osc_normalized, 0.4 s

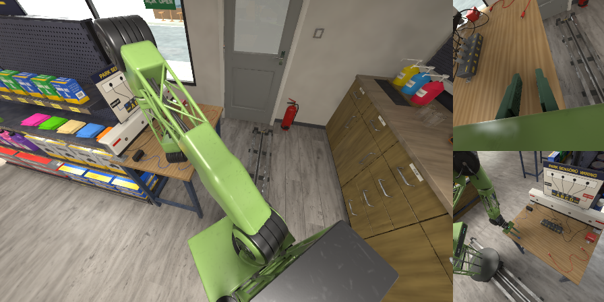R 711 5 922, 66 -49 -58, -66 -74 -13, 27. Base. Camera 7 155 1652, 56 -33 -76, -51 -86 0

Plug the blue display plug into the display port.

[-0.041, -0.031, -0.150, -0.183, 0.048, 0.110, 0.48, 0.000, 0.000, 0.000]
